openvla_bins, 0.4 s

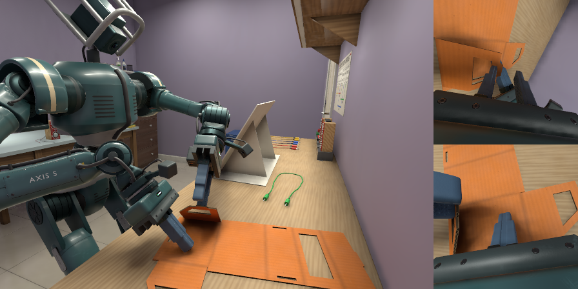R -59 189 452, 63 78 5, -18 20 -96, 0. L -33 109 478, -14 83 -53, -11 -55 -83, 32. Base. Camera 303, 2 -98 -22

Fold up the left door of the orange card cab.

128 128 128 128 128 128 1 123 158 116 116 128 129 73 128 128 128
